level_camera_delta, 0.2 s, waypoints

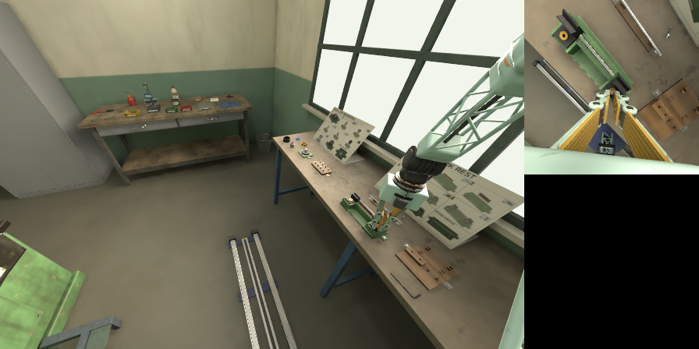R 509 650 457, 0 100 0, 86 0 -50, 9. Base. Camera 728, 0 63 78, 100 0 0

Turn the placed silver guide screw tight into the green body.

R497500503500537500491 B500500500
